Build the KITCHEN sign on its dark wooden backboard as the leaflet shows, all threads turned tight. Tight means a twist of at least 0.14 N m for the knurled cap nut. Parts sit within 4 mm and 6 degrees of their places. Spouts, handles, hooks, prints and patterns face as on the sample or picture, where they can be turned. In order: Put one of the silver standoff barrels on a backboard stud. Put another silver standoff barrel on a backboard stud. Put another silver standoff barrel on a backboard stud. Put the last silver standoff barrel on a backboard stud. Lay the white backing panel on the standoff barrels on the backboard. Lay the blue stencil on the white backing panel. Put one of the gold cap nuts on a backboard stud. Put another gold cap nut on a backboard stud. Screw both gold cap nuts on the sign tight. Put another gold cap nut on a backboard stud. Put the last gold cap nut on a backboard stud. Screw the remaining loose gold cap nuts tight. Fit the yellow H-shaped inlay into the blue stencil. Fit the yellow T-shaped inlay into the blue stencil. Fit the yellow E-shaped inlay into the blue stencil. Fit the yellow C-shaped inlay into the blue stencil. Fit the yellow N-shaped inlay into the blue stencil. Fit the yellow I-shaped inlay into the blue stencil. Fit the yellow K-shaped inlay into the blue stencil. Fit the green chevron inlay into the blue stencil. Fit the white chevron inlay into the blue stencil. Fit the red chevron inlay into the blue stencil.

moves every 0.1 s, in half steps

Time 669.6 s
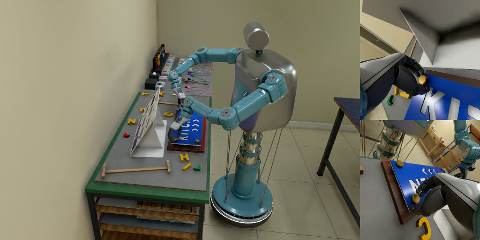C530 R510730688502600497553496415036t515521624i524572625m507572625e546656746 L499730591498600498563503577035t515479624i524428625m506428625e564676557

R500502500502390500500 L502500500498422500500
R500500498502394500500e451500410 L500502500498444500500
R500500500502412502500 L500502500500472500500
R500500502502436502500e477488452 L500500500500490500500
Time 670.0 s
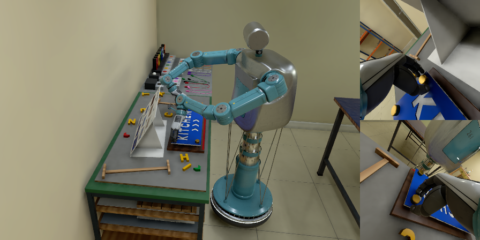C530 R510730688504600498596496472036t515521624i524572625m507572625e537657729 L499730591499600497526503597035t515479624i524428625m506428625e561677570

R500500502502468500500
R498498500502490500500
hold
hold
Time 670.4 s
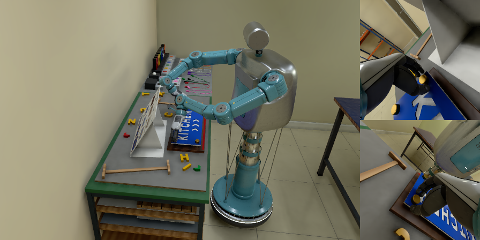C530 R510730688504600500599496486036t515521624i524572625m507572625e535656726 L499730591499600496525504597035t515479624i524428625m506428625e560677570

R502502500500504502500i500499500m500499500 L500498500500506500500t500498500i500501500m500501500
R502502500500512502500t500506500i500494500m500493500 L500498500500514500500t500492500i500506500m500506500
R502500502500532500500t500511500i500489500m500489500 L500498500500530500500t500489500i500511500m500511500
R500500500500554500500t500511500i500490500m500495500 L500500500500548500500t501492498i499503499m500503499e509496447
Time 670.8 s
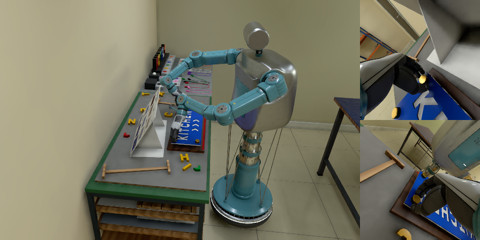C530 R511730688503600500597497476026t515526624i524567625m507566625e536656728 L499730591499600497535504593024t515473625i524434625m506434625e561677567

R500500502500578500500t500503501i500498500m499500500e530496563 L500500500500570500500t502482495i499507498m500507497
R500500502500594500500t501503499i499497499m499496498 L500500500502584500500t503471488i498511495m499511494
R500500500500580500500t502516495i498491497m499489496 L500498498500572500500t503470488i498514496m499513494
R500500500498554500500t503528489i497484495m499484494 L500500498500550500500i498514496m500515494
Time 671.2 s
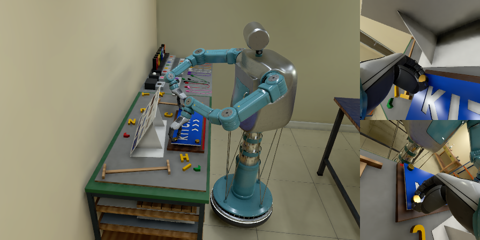C530 R511730688502600499568497427020t515529624i524564626m506564625e543656742 L499730592497600498577504564018t516468623i524435624m505435624e566675552

R500500500498540500500t504531487i498483494m499484493 L498500496500536500500t502472488i498515495
R500500500500536500500t503531487i498482494m500484494 L498498496502532500500
R500500500500536500500e519490526 L498500498500532500500
R500500500500540500500 L498500498500536500500e511484469
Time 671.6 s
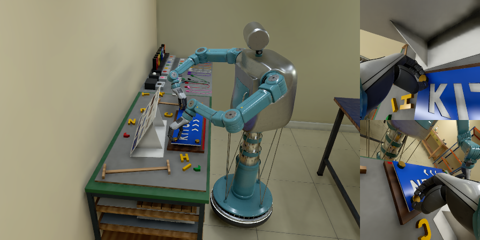C530 R511730688502600498545497411018t515530624i525563625m507562625e547655748 L499730592497600498591503542018t516469624i524436625m507435624e568674545

R500502500500564500500t503528489i496485495m499486494 L498500498500560500500
R500502500500588500500t503524491i496487495m499487494 L498500498500582500500
R500502500500586502500t503521493i497488496m499489495e544476546 L498500498502578502500
R500502500500572500500t502519494i498489497m499490496 L498500498502564502500
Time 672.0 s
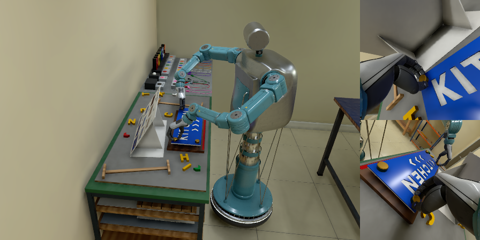C530 R511730688500600498493498400019t515529624i524563625m506562625e556651757 L499730591497600500600503495018t516469624i524436624m507435624e573669536

R500502500498562500500t502518494i498490497m499491496e520472520 L498500500502556500500
R500502500498558500500 L498500500500554500500e499470486
R500502500500554500500e515492513 L498500500500550500500e491462493
R500502500500552498500t502522493i498488496m500490496 L498500500500546500500
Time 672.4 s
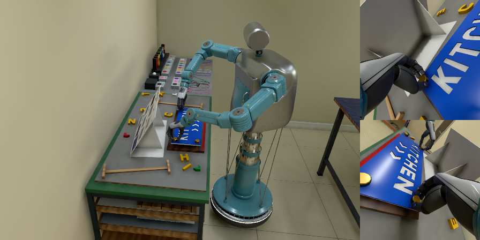C530 R511730688499600498453498412019t515529624i524563626m506562625e559647761 L499730591497600501590503457018t516469624i524436624m507435624e573663532

R500502500500552500500t502524492 L498500500500546500500
R500502500500554500500t503525491 L498500500500548500500
R500502500500560500500i498488496m500489496 L498502500500552500500
R500502500500566500500m500489495 L496500500500558500500
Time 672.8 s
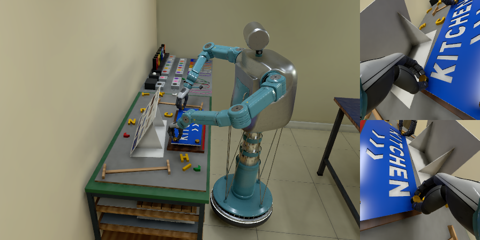C530 R511730688498600498423498436018t514529624i524563625m506562625e563652762 L499730591498600502570503429018t516469624i524436624m507435624e572660533

R498502498500570500500t504524492 L496500502500564500500e489536529
R498502498500584500500 L496502500500576500500
R498502498500600500500e456538456 L498502500502588500500
R498502498500608500500 L498500502502584500500
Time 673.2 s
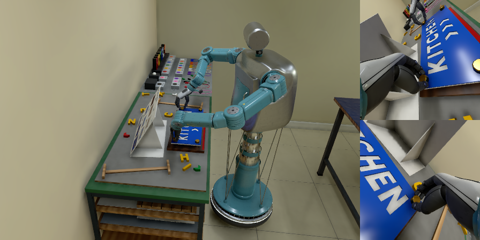C530 R511730688498600499400497491019t514529624i524562625m506562625e558659758 L499730591499600502525503403018t517469624i524436624m507436624e567666543

R498500498502610500500t503523492m500490496 L500500504502568500500
R498500498502596500500 L500500504500542498500
R498500498502576500500e460532437 L500500504500518498500
R500500498502546500500
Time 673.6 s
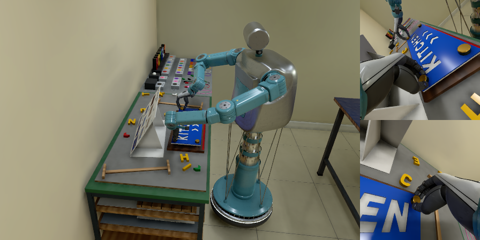C530 R511730688497600501416497555019t513529624i524562625m507562625e548667744 L499730591500600503492503400018t517469624i524436624m507436624e560666555

Lt500471488i497513496
Rt505522493
hold
Rt506522493
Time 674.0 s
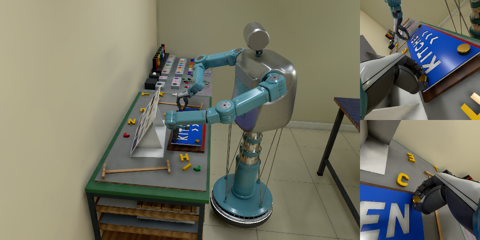C530 R511730688497600501421497561019t514529624i524562625m507563626e547668742 L499730591500600503492503400018t516469624i524436625m507436624e560666555

Rt503514496i498494498m499494498 Lt500482494i499508498m499509497
R498500498500494500500t500502500i500499500m500499500 L500500504500494500500t500497499i500501499m500502499
R498500498500482500500t499499500i500501500m500501500 L500500504500484500500t500501500i500499500m500499500
R498500500500462500500t500499500i500501500m501502500 L500502502500466498500t500501500i500498500m500498500
